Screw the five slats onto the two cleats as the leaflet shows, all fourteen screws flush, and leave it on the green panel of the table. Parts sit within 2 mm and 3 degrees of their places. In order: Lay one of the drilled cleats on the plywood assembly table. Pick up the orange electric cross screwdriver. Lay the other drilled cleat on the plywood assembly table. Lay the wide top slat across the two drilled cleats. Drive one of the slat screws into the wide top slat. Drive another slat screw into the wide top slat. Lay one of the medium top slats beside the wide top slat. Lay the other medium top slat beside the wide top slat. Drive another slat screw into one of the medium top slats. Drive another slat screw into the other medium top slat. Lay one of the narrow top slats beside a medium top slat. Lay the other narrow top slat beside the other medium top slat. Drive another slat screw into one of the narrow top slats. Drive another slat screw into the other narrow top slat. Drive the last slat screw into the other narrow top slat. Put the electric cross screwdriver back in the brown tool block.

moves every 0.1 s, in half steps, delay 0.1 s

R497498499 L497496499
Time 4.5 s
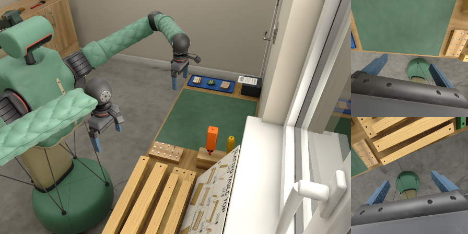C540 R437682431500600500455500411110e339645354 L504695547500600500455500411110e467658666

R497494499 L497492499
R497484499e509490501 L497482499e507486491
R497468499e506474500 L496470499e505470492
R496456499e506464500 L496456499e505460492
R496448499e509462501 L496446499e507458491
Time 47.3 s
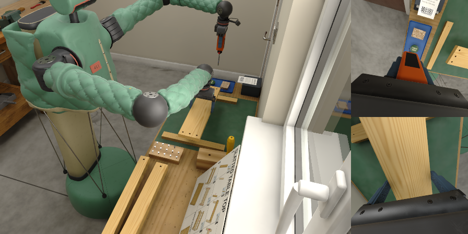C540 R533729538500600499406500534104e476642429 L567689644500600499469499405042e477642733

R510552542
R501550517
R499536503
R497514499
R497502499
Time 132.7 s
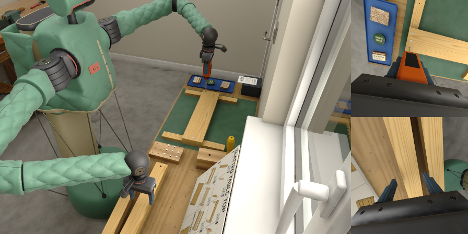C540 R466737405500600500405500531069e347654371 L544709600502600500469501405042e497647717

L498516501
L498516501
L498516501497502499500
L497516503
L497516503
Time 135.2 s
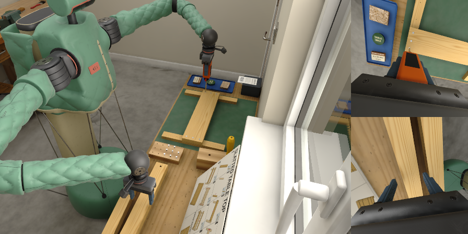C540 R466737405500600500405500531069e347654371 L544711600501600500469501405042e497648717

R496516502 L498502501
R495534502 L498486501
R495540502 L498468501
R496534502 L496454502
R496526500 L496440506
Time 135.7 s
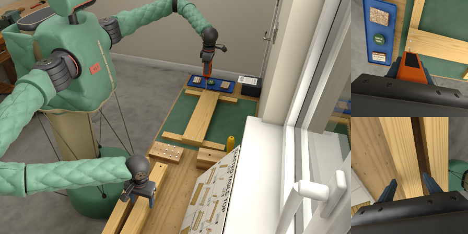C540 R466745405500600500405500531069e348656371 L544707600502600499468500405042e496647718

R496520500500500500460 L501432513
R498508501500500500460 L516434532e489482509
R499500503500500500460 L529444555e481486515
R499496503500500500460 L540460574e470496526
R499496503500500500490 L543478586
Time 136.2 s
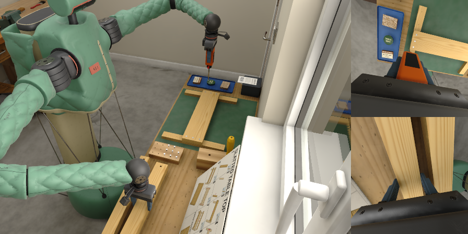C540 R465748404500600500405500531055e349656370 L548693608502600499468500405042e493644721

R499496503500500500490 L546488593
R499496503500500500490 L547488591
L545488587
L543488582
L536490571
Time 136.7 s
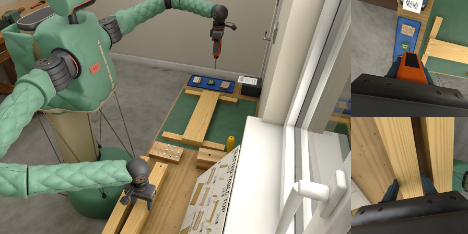C540 R465748405500600500405500531055e349656370 L561690631502600499468500405042e482647730

L531490560e490496507
L522492545
L516492532
L505496517
hold
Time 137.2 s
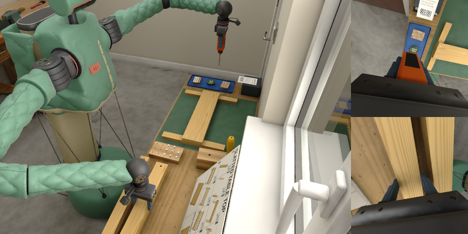C540 R465748405500600500405500531055e349656370 L568689644502600499468500405042e478647733

hold
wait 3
R497498497
hold
L498494501
hold
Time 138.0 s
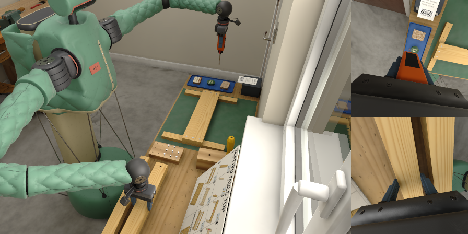C540 R465748404500600500405500531055e349656370 L568689644502600499468500405042e477648733

hold
R498478501
R498458501
R498440501
R499430503
R507430516
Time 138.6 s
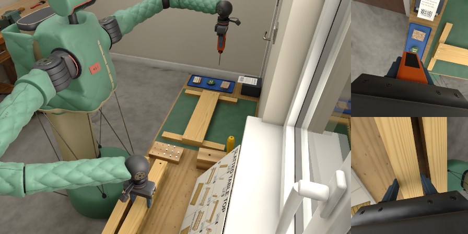C540 R465741404500600500405500531055e347656371 L568689644502600499468500405042e477648733

R522438534e538482496
R541458563e578474494
R556478582e607472494
R563492597500500500500e621476497
R563496597e622478503
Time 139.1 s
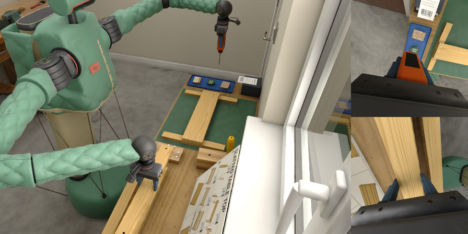C540 R475728418500600499405500532055e364650370 L568689644502600499468500405042e477647733

R561496598
R562494595 L496494500
R561494593
R562498595e630484525
R562498595e628486531
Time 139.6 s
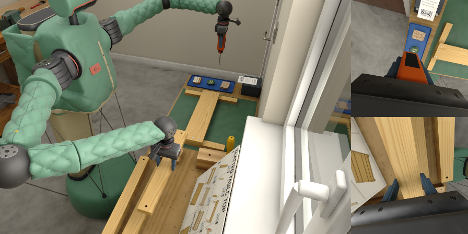C540 R490728441500600499405500532055e388646372 L568689644502600499468500405042e477648733

R562496595e626490538
R560498596e622494542
R562496595e620494547
R561494593e616494554
R562494595502502499500e617496562
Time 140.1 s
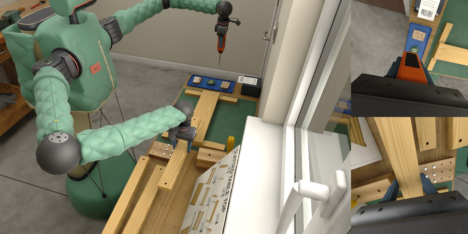C540 R507729466500600499405500532055e418643381 L568689644502600499468500405042e477648733

R562496595
R561496593
R561496593499500498500
R561496593e600504576
R562496595e598504583
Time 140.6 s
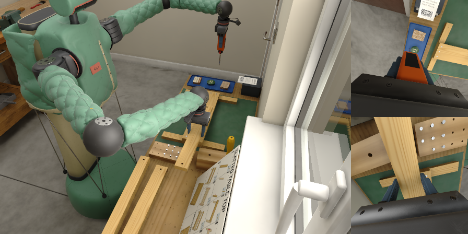C540 R524729491499600500406500533055e445642397 L568689644502600499468500405042e477648733

R562496595e592510584
R561496593e587510588
R562496595
R561496593
R561498593
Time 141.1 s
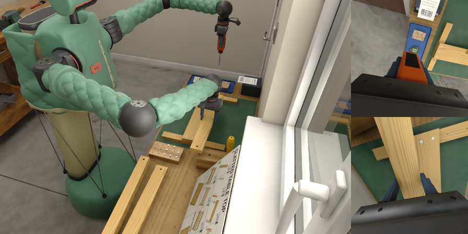C540 R541729517500600499406500533055e468642418 L568689644502600499468500405042e477647733

R560506590
R555518585e563526597
R539540564
R523554538
R511554515
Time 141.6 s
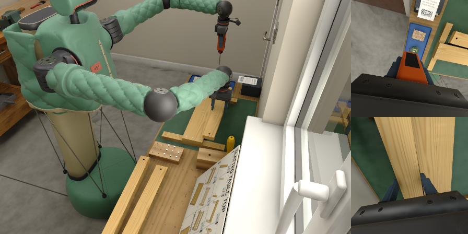C540 R556733539500600499406500533055e483647440 L568689644502600499468500405042e477647733

R503538501
R499520498
hold
hold
hold
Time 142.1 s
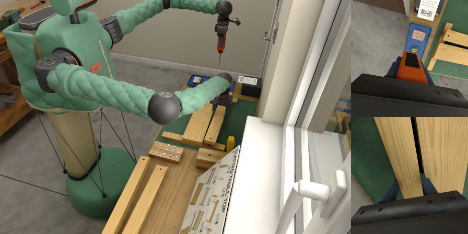C540 R558743542500600500406500533055e485653443 L568689644502600499468500405042e477647733

hold
hold
hold
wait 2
R497496497
hold
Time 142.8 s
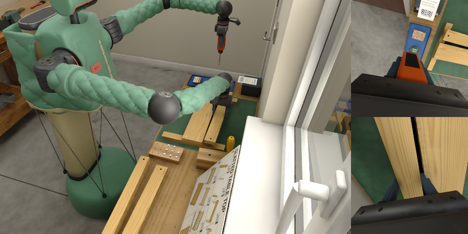C540 R558743542500600500406500533055e485653443 L568689644502600499468500405042e477647733

hold
hold
R497506499500498500500
R497514499500496500500
R497518499500496500500
R499514498
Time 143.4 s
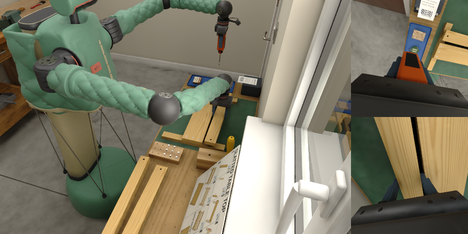C540 R558745541500600500405500532055e485654443 L568689644502600499468500405042e477647733

R499508498
R497504499
hold
hold
hold
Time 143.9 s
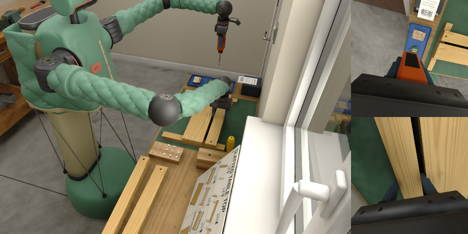C540 R558748541500600500405500531055e485656444 L568689644502600499468500405042e477647733

R497496499
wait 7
R497496499500500500510
R497496499500500500505
hold
hold
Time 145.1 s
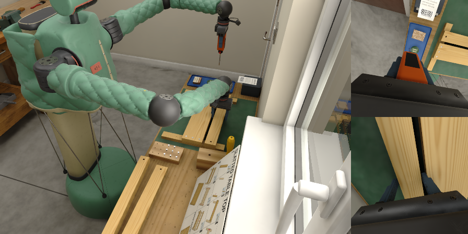C540 R558748541500600500405500531060e485656444 L568689644502600499468500405042e477647733

R497496499501500502500
R499490498503500507500
R499486498507500515500
R499486498507500521500
R497488499508500523500
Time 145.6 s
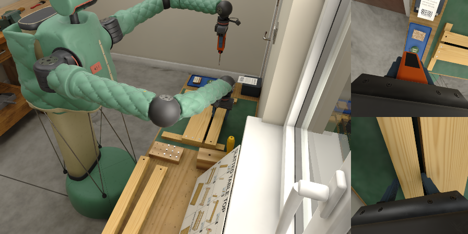C540 R558746541493600503405492531060e486657444 L568689644502600499468500405042e477647733

R496492500506500519500
R493494499503500512500
R489494500
R487494501
R487496501
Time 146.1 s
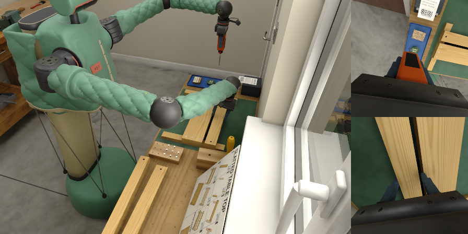C540 R557745542481598506407480530060e486660445 L568689644502600499468500405042e477647733

R489498500
R494498501
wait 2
R497496499
R499492498
R501486497
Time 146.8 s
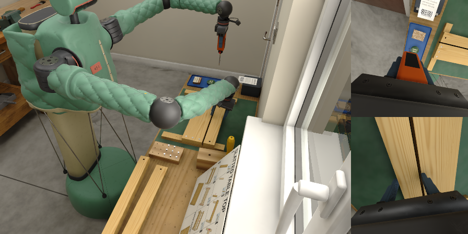C540 R556745542481598506407480530060e486660445 L568689644502600499468500405042e477647733

R501468497
R497450499
R494436496
R488436488500500500509
R475446463501500497500
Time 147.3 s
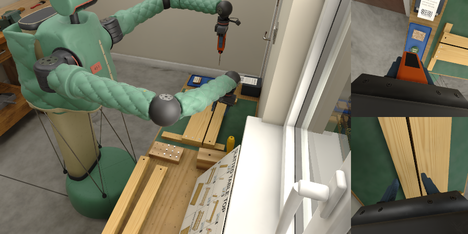C540 R556736542481598506407480530060e485655444 L568689644502600499468500405042e477647733

R456464436
R445482415499502498500e458486431
R440492409498502496500
R436496406498500496500
R437498408
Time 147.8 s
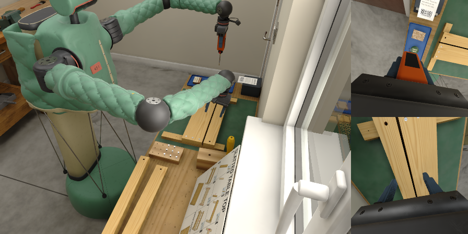C540 R546728525484599505407483531069e475648426 L568689644502600499468500405042e477647733

R438498409498500496500
R437498408e433494429
R435498404498500496500
R437496408
R436498406498500496500
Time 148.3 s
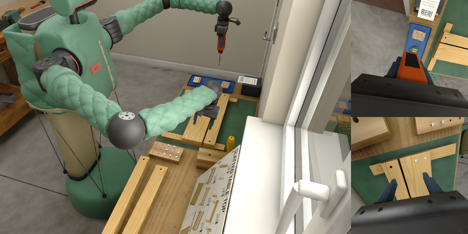C540 R530728501487599504406486531069e455646405 L568689644502600499468500405042e477648733

R438498405
R436498406498500496500e418498444
R437498408
R437496408498500496500
R437498408
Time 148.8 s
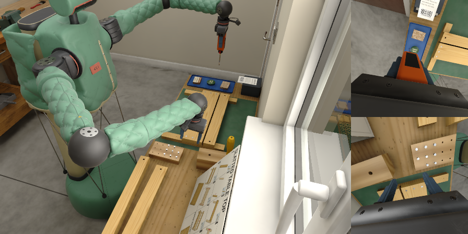C540 R513728477490599503405490531069e431646387 L568689644502600499468500405042e477648733

R436498406498500496500e404504457
R437498408498500496500e408502465
R438498405e401506465
R439496407498500496500e402510471
R437500408e402512476
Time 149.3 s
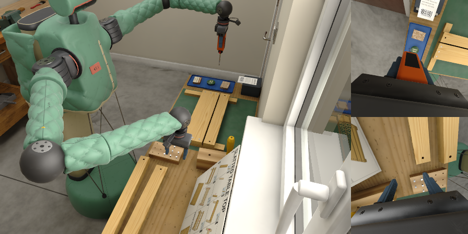C540 R496728450494600502405493531069e397648374 L568689644502600499468500405042e477648733

R436498406498500496500e397514480
R437498408498500496500e399510484
R436498406498502496500
R436496406498502496500
R437504408498500496500
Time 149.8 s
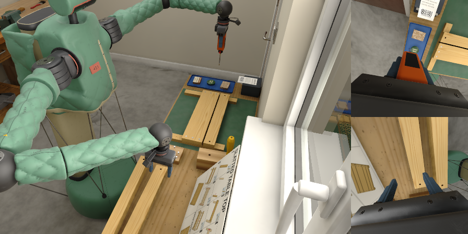C540 R481728428497600501405497532069e372650370 L568689644502600499468500405042e477647733

R440508410
R444520418498500496500
R456538436
R471552460
R487552482
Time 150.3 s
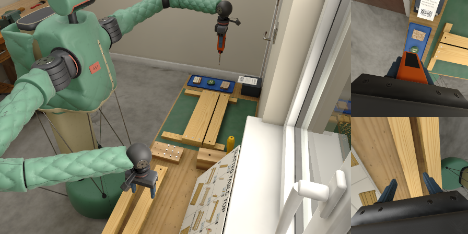C540 R467733407500600501405500532069e347655371 L568689644502600499468500405042e477647733

R495540494
R498520501
hold
hold
hold
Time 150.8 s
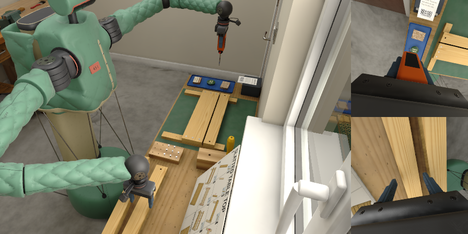C540 R465742404500600500405500532069e347657371 L568689644502600499468500405042e478647733

hold
hold
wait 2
R501498502
hold
hold
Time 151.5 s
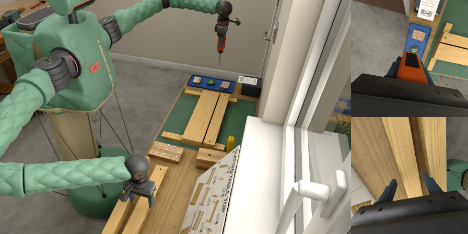C540 R465742404500600500405500532069e347657371 L568689644502600499468500405042e477647733

hold
R496518500
R496536500
R496544502
R498536501
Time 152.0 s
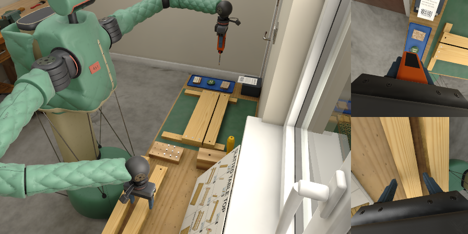C540 R465746405500600500405500532069e348657371 L568689644502600499468500405042e477647733

R497526499
R497518499
hold
hold
hold
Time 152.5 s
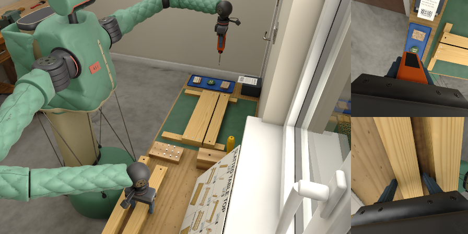C540 R465752405500600500405500532069e349658370 L568689644502600499468500405042e477647733

R498498501500500500460
R498498501500500500460
R497498499500500500460
R497498499500500500490
R497498499500500500490
R498498501500500500490
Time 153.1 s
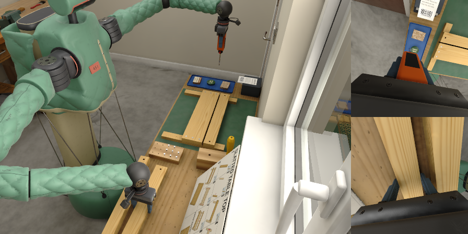C540 R465752405500600500405500532055e349658370 L568689644502600499468500405042e477647733

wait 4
R498480501
R498460501
R499440498
R498428501
R502416510e502482499 Le509498491
R506414524
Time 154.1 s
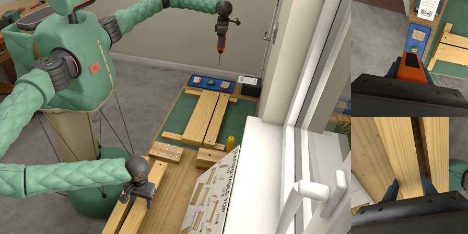C540 R465742405500600500405500532055e347657371 L568689644502600499468500405042e477647733

R517428554
R525450585
R529484601
R534492605500500500500e599482496
R533496608e605482499 Le512504492
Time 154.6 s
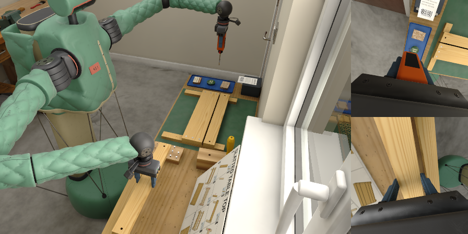C540 R470728421500600500405500532055e356653370 L568689644502600499468500405042e477647733

R531496609e612484505
R531498609e616490510
R533494608e618490513
R532496606502500499500e617490518
R531498609e622490524
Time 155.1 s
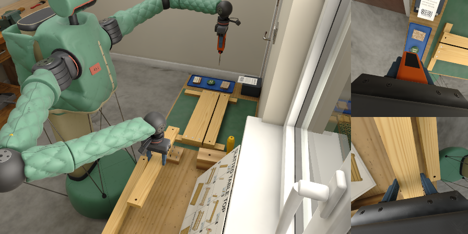C540 R479728449499600500405500532055e383649371 L568689644502600499468500405042e478648733

R532496606e623490531
R533496608e626496538
R532496606e622498542
R530496607e624496552
R532496606502502499500e618498555
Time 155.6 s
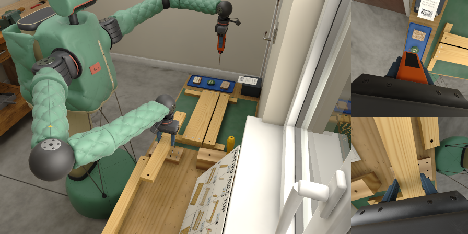C540 R489729477500600500405500532055e414647379 L568689644502600499468500405042e477648733

R533496608e621498564
R529498605
R531496609
R531496604
R531494604e601504584
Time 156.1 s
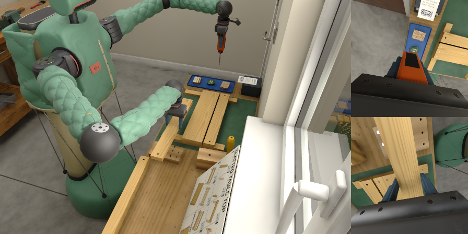C540 R498729506500600500406499534055e443646395 L568689644502600499468500405042e477647733

R532496606e599502589
R533496608e593506592 Le513500490
R532496606e585508593
R530500607
R530504603
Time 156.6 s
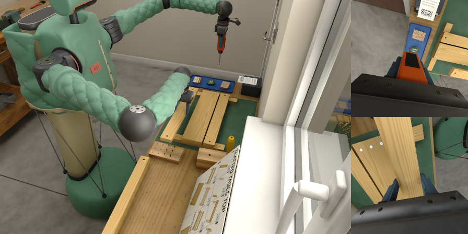C540 R507729534499600500406499533055e467647417 L568690644502600499468500405042e477648733

R526522593
R520540570
R512554543
R504554518e520538530
R500540504500502500500e512524517
